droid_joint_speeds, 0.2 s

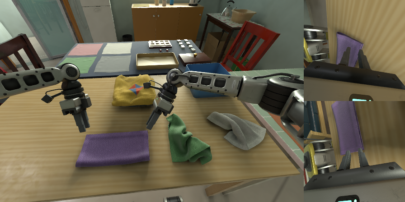R joints 71 30 -89 83 -61 73 -36, 393 -27 820, -44 53 -73, 85 -3 -53, 23. L joints 83 41 -100 78 111 -96 -53, 405 228 823, -53 -10 -84, 85 -2 -53, 25. Torso joints 360. Base. Head -6 46. Camera 120 -8 1235, 69 -7 -72, -10 -99 0

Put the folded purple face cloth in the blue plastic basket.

[0.08, 0.02, -0.04, 0.14, -0.06, -0.09, 0.32, 0.75, 0.07, 0.13, 0.06, 0.14, 0.00, -0.01, 0.01, 0.78, 0.000, 0.000, 0.000, 0.00, 0.00, 0.00]
